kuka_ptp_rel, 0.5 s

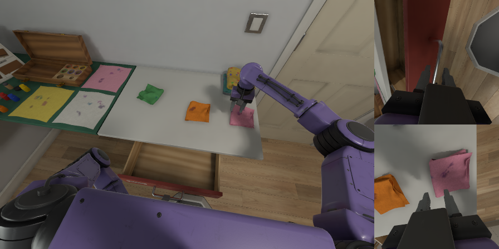R joints 82 29 94 71 -64 -108 82, 603 -171 889, 0 -3 -100, -10 -99 3, 36. L joints 40 30 44 135 -146 -145 90, 148 110 736, 64 -1 -77, -77 1 -64, 32. Torso joints 738. Base. Head 9 57. Camera 119 10 1441, 53 8 -84, 15 -99 0

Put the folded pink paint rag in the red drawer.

R: PTP_REL {A1 -3.69, A2 -1.08, A3 -0.40, A4 -2.17, A5 -4.47, A6 4.62, A7 -2.94}
L: PTP_REL {A1 0.06, A2 -0.03, A3 -0.08, A4 -0.15, A5 -0.15, A6 0.27, A7 -0.06}
SET_torso({t1 37.5})
